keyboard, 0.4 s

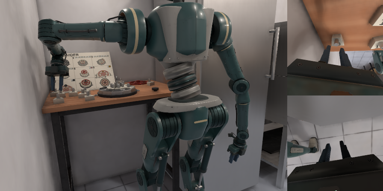R 535 689 1090, -11 97 22, 90 0 43, 30. L -476 173 1020, 0 93 -36, 100 0 1, 30. Base. Camera 1131, -1 22 98, 100 4 0

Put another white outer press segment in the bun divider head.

L> d2 f25 w1 k1
